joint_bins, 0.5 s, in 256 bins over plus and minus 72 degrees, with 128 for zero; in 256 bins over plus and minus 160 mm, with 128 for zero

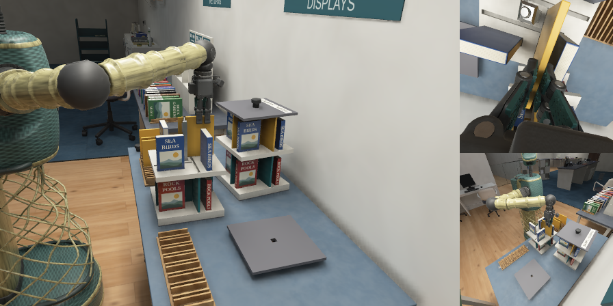R joints 118 65 70 107 -78 -94 -135, 686 -404 338, 0 -2 -100, 9 100 -2, 8. Torso joints 602. Base. Camera 275 -1562 725, 38 84 -39, 92 -40 4

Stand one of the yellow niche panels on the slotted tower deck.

128 130 128 129 128 131 127 0 128 128 128 128
